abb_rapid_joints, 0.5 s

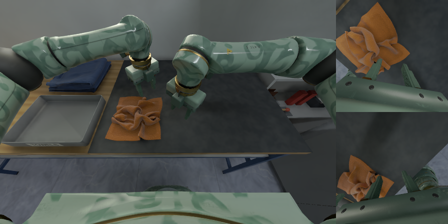R joints 102 25 -91 117 -124 105 100, 405 -47 128, 5 5 -100, -65 -76 -7, 54. L joints 98 24 -86 92 125 -114 -34, 518 89 129, 2 0 -100, 66 -75 1, 54. Torso joints 288. Base. Head 0 55. Camera 158 0 473, 57 0 -82, 0 -100 0
T_ROB_R: MoveAbsJ [101.7,24.6,-90.7,116.5,-124.1,105.0,99.7], vmax, fine, tool0;
T_ROB_R: g_MoveTo 53.8;
T_ROB_L: MoveAbsJ [97.7,24.1,-85.8,91.7,124.8,-114.1,-33.7], vmax, fine, tool0;
T_ROB_L: g_MoveTo 54.3;
Set_torso [288.3];
Set_base [0.0,0.0,0.0];
Set_head [-0.1,54.9];

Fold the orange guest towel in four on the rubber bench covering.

T_ROB_R: MoveAbsJ [100.8,17.1,-93.2,114.3,-123.1,101.1,86.9], vmax, fine, tool0;
T_ROB_R: g_MoveTo 50.8;
T_ROB_L: MoveAbsJ [93.2,16.9,-82.4,80.7,121.8,-117.6,-56.2], vmax, fine, tool0;
T_ROB_L: g_MoveTo 50.8;
Set_base [-0.1,0.2,0.0];
